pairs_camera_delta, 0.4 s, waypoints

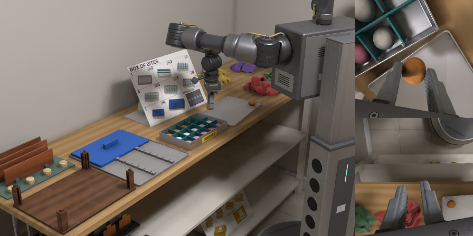R 683 -349 2441, 0 91 41, -42 37 -83, 20. L 159 -65 2370, 1 91 41, -13 -40 91, 32. Camera 991, -1 -91 -41

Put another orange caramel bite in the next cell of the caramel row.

R: position x=+0 y=+0 z=+0 | L: position x=-77 y=+31 z=-48 rotation rx=-0.2 ry=+0.0 rz=+0.1 grip=-1
